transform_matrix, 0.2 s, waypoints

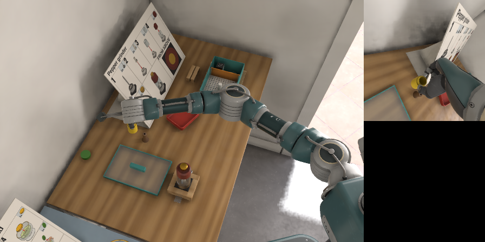R 576 -578 106, 0 2 -100, -2 -100 -2, 15, tips 16 26 124, 15 67 125, 6 44 64, -10 41 57, -22 41 52. Base. Camera 570 196 1205, -13 -55 -82, -97 23 0
matrix: 1.000 -0.017 0.004 0.576 -0.017 -1.000 0.017 -0.578 0.004 -0.017 -1.000 0.106; gripper: 0.015; thumb: 0.016 0.026 0.124; index: 0.015 0.067 0.125; middle: 0.006 0.044 0.064; ring: -0.010 0.041 0.057; little: -0.022 0.041 0.052
base: 0.000 0.000 0.000

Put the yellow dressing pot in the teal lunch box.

matrix: 0.995 0.091 -0.027 0.475 0.093 -0.994 0.062 -0.589 -0.021 -0.065 -0.998 0.145; gripper: 0.000; thumb: 0.016 0.034 0.122; index: 0.016 0.058 0.123; middle: 0.006 0.045 0.063; ring: -0.010 0.042 0.056; little: -0.021 0.041 0.052
base: 0.000 0.000 0.001
